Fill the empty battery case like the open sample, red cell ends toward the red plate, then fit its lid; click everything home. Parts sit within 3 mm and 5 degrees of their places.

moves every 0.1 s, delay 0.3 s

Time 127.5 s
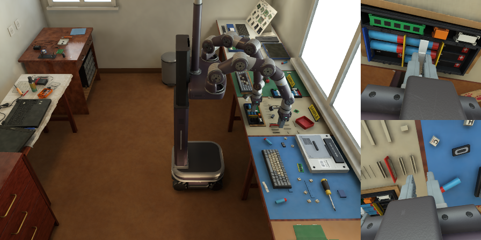C541 R675838618500600500503500400024e631726626 L639849672500600501503501400011e619726686

hold
L499499502
Le505500500
L500500502
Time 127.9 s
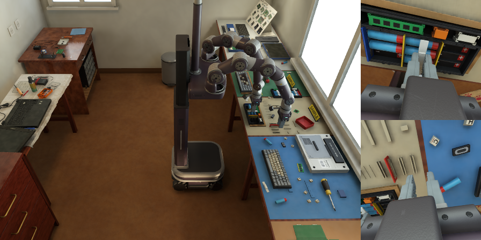C541 R675838618500600500503500400024e631727625 L639849672500600501503501400011e619726686

hold
hold
hold
L498503500
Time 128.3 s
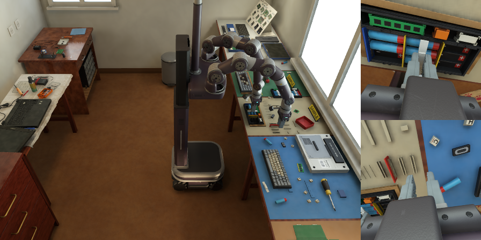C541 R675838618500600500503500400024e631727626 L640849673500600501503501400011e619726686

L498507499
L498509500
L499508501
L499508501
L499508501
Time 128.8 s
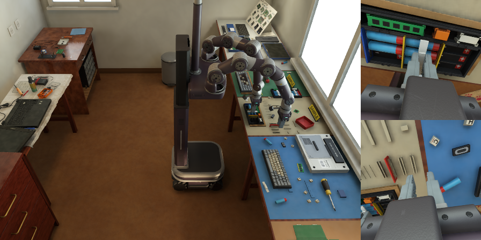C541 R675838618500600500503500400024e631727626 L639851672500600501503501400011e620728686

L499510501
L499512501
hold
hold
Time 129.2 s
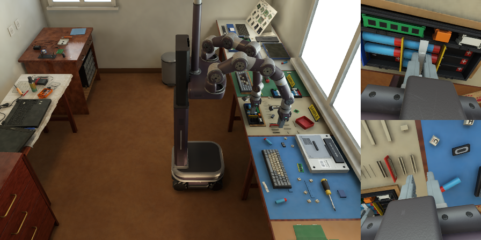C541 R674838618500600500503500400024e631727626 L639853672501600500503500400011e620730686

L499508501
L499503501
L499501501
L499500501500500500510
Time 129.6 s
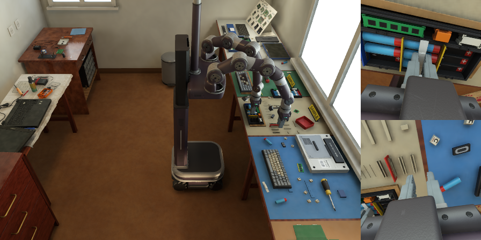C541 R674838618500600500503500400024e631727626 L639853672501600500503500400011e620730686

L499500501499500500509
hold
hold
hold
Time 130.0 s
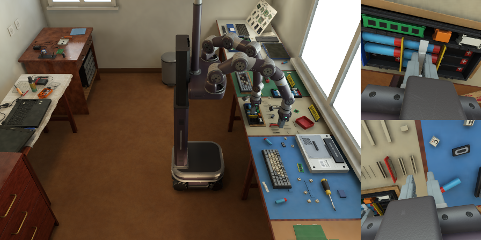C541 R675838618500600500503500400024e631727625 L639853672501600500503500400020e620730686

hold
L500492500500500500511
R499499502 L500483502500501500500
R499499510 L499472510500506500500
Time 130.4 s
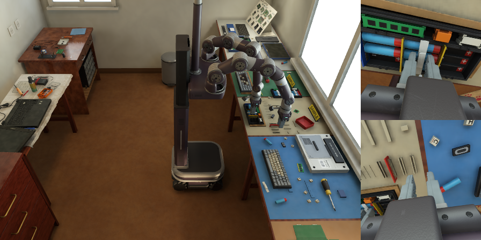C541 R675838618500600500503500400024e631726625 L639853672500600500503500400019e620730686

R498499521 L498466522500512500500
R497501536 L498471537500521500500
R497504546 L497481549500528501500
R498508539 L497491553501531501500
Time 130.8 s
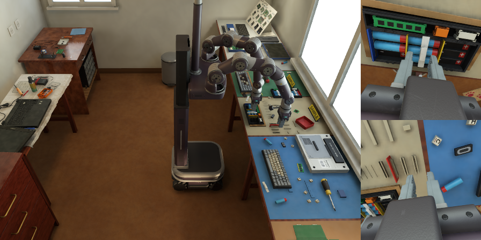C541 R675838621500600500503500400024e631726626 L639844675501600500497500400030e619723687

R499510524 L497497550501529500500
R499507510 L498499537501522500500
L498499523501514500500
R498500500 L498500511501507500500
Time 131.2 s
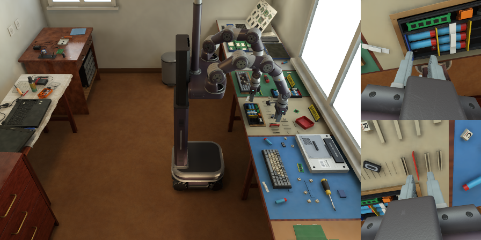C541 R674841636500600500503500400024e631727636 L639838694500600500459500409030e621713700

hold
R499499500
L500499501500500500500
hold
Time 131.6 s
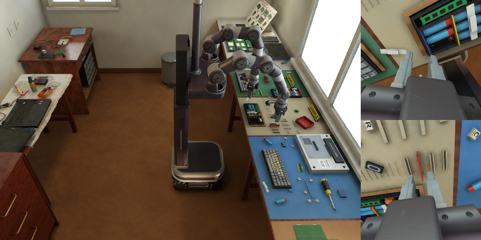C541 R674842638500600500503500400024e632729638 L638838703500600500444500417030e623712708

hold
hold
hold
R499499501
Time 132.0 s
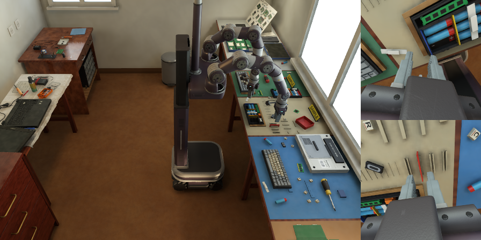C541 R674842638500600500503500400024e632729638 L638838703500600500444500417030e623712708

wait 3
R499504501
R499510502
R499517502
R500519501499500499500
R499517500
R499512500
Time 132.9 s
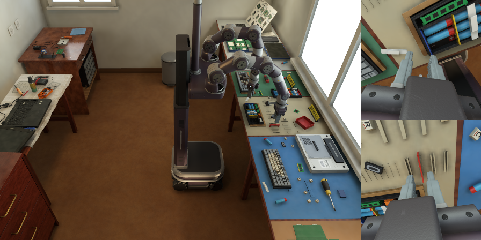C541 R674844638499600500503500400024e632731638 L638838703500600500444500417030e623712708

hold
R499501500
R499499500
hold
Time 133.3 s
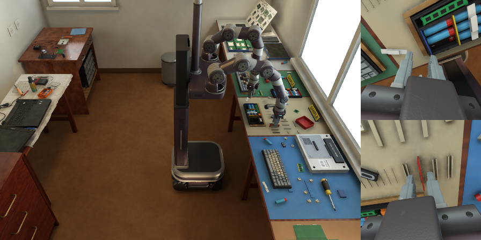C541 R674852638500600499503499400024e633737639 L639838703500600500444500417030e623712708

hold
R499502500
R500505500500501500500
R500505500
R499502500
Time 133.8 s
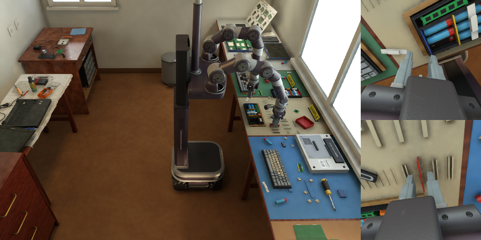C541 R674852638500600499503499400024e633738638 L638838703500600500444500417030e623712708

R499500500
R499499500500500500476
R499499500
hold
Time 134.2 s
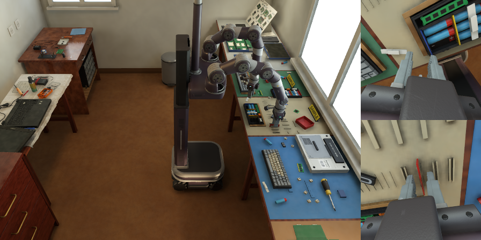C541 R674854638500600500502500400024e633740638 L639838703500600500444500417030e623712708

hold
R499498500
R499492500
R498483501
R496469501
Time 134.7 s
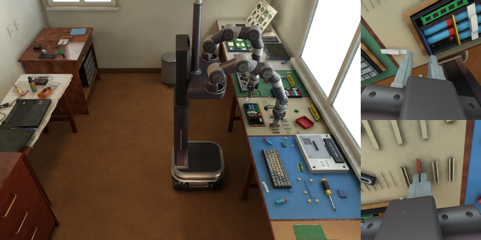C541 R674854638500600500502500400002e633740638 L638838703500600500444500417030e623712708

R491459502
R474462505
R457473509
R447486510
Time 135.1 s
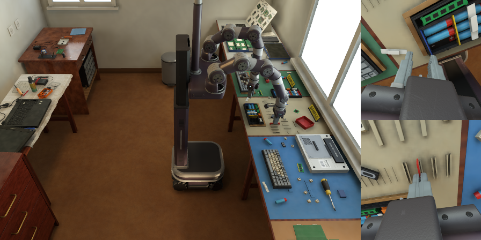C541 R674847638500600500502500400002e632733638 L639838703500600500444500417030e623712708

R445498511500499501500 L499499500
R448510510
R456518508
R472519505
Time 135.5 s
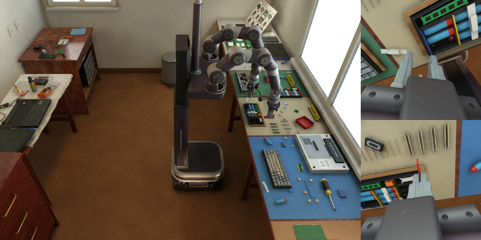C541 R659836641501600500502499400002e625717640 L638838703500600500444500417030e623712708

R487515502
R496509501
R498504500
R499501500
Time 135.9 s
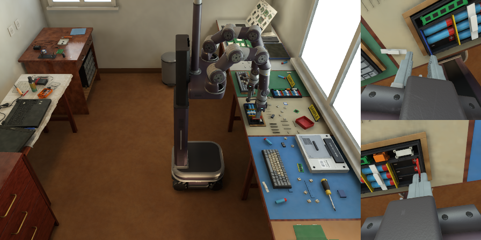C541 R642842645500600500503500400002e622718644 L638838703500600500444500417030e623712708

hold
hold
hold
R499500500
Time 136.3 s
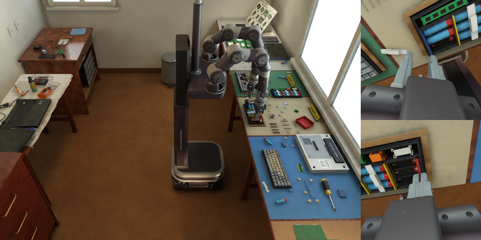C541 R641845645500600500503500400002e623720644 L638838703500600500444500417030e623712708

R498502500
R497504500
R498505501
R499505501
R500505500
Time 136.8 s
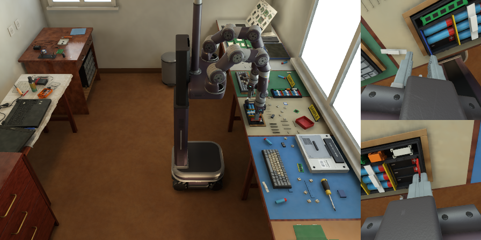C541 R640846645500600500503500400002e623720644 L638838703500600500444500417030e623712708

R499504500
R499502500
R499502500
R499502500
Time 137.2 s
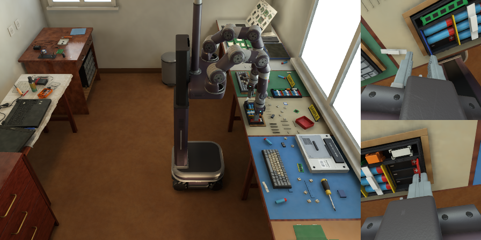C541 R640848645500600500503500400002e624723644 L638838703500600500444500417030e623712708

R499503500
R499504500
R499505500
R499505500
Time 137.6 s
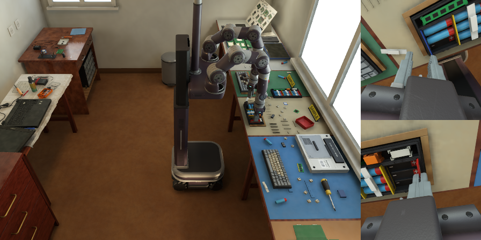C541 R640850645500600500503500400002e624724644 L638838703500600500444500417030e623712708

R499505500
R499505500500500500511
R499503500
hold
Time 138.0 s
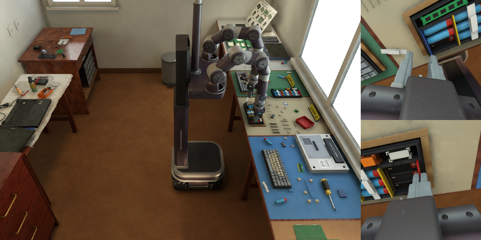C541 R640852645500600500503500400002e625726644 L638838703500600500444500417030e623712708

R500499501
hold
hold
R499491500500500500518 L503499508
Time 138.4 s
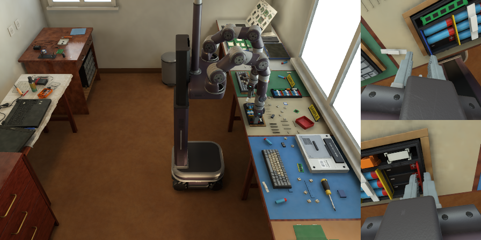C541 R640853645500600500503500400013e625728644 L638838703500600500444500417030e623712708

R499480500500498500500 L508499517
R498467500500491500500 L515500531
R497460500500483500500 L521500543
R497471501500481500500 L525499551
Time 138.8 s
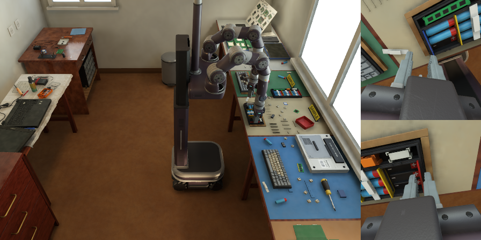C541 R640851645500600500504500400029e625727645 L640838705500600500444500417030e624712709

R497487501500484500500 L526499554500500500500
R498497500500490500500 L528499555
L528499555
L528499555
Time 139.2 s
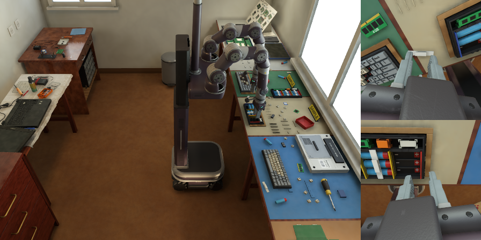C541 R639838645500600500525500403031e620714644 L649838723500600500444500417030e627714723

L527499554
R499499500 L526499553
L524500549
L519500537
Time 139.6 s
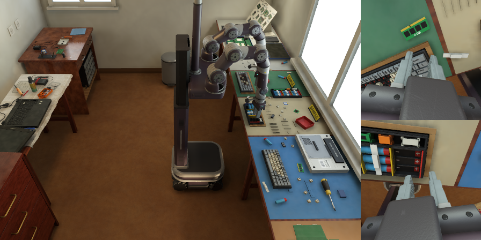C541 R639838645500600500531500405031e620713644 L661838746499600499444499417030e629718740

L512499524
L506498511500500499500
L502498503
hold
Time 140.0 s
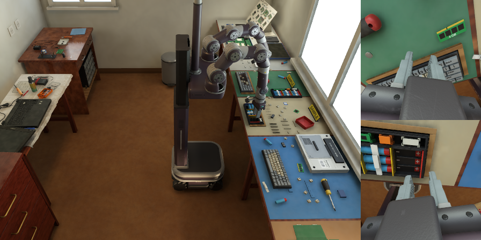C541 R639838646500600500531500405031e620713644 L670838765499600500444499417030e629725751

hold
hold
L499499499
R500499499 L499499498
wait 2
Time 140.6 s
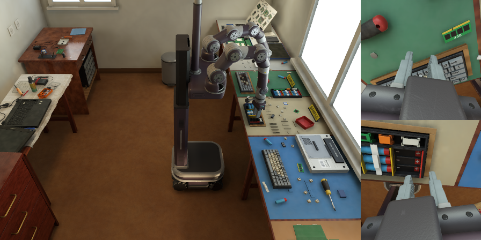C541 R639838645500600500531500405031e620713644 L671838766500600500444500417030e629726753

R499500499
hold
hold
B506503500
B516509500
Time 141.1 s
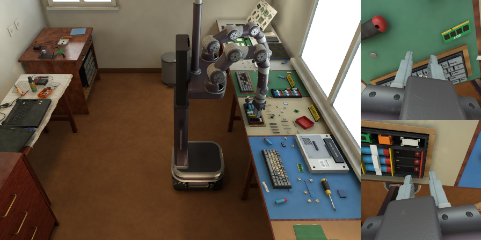C541 R640838645500600500531500405031e620714644 L671838766500600500444500417030e629726753

B528515500
B538521501
B547525501
B553529501
